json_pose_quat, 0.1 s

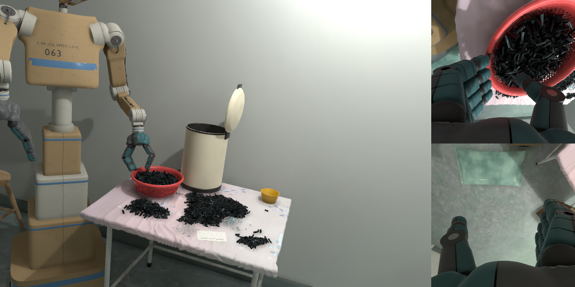R 662 -242 1044, 0 0 -100, 0 100 0, 156, tips 0 -96 181, 43 93 184, 14 93 184, -14 93 184, -43 93 184. L 274 360 815, 29 4 -96, 43 89 16, 53, tips 0 41 180, 43 -38 183, 14 -38 183, -14 -38 183, -43 -38 183. Camera 1938 -162 1472, -83 48 -27, 47 87 13
{"right": {"position": [0.662, -0.242, 1.044], "rotation": [0.001, 0.000, -1.000, 0.001], "gripper": 0.156, "thumb": [0.000, -0.096, 0.181], "index": [0.043, 0.093, 0.184], "middle": [0.014, 0.093, 0.184], "ring": [-0.014, 0.093, 0.184], "little": [-0.043, 0.093, 0.184]}, "left": {"position": [0.274, 0.360, 0.815], "rotation": [0.137, 0.231, 0.962, 0.052], "gripper": 0.053, "thumb": [0.000, 0.041, 0.180], "index": [0.043, -0.038, 0.183], "middle": [0.014, -0.038, 0.183], "ring": [-0.014, -0.038, 0.183], "little": [-0.043, -0.038, 0.183]}}

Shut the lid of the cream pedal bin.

{"right": {"rotation": [0.002, 0.000, -1.000, 0.002]}, "left": {"position": [0.281, 0.367, 0.815], "rotation": [0.137, 0.232, 0.962, 0.053]}}
